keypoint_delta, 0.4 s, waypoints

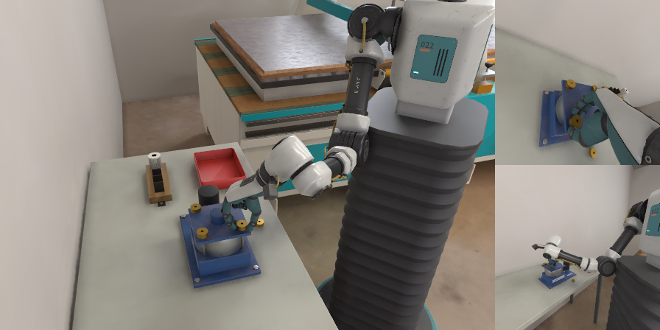R -17 614 715, 0 100 -1, -96 0 28, 23, tips 15 27 125, 23 66 125, 6 66 126, -10 40 66, -21 39 59. Base. Camera 754, 0 53 85, 100 1 0

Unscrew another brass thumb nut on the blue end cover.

R499500499480500502520499500t500511497i500495499m499493498r500501499l500500501 B500500500
